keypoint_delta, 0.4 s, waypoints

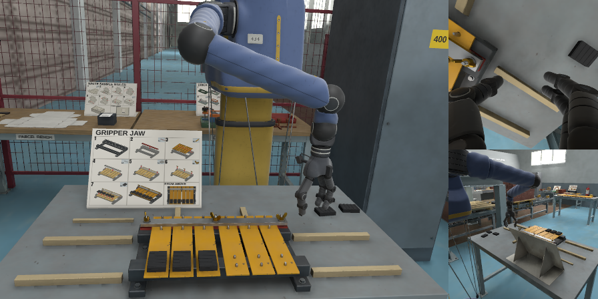R 318 505 1043, -1 100 -1, 79 1 62, 78, tips 0 -51 176, 15 50 178, -15 50 178. Base. Camera 607, 1 30 95, 100 -5 0

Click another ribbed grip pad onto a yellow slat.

R586540636479500533522499470t500500500i500501500m500501500 B500500500
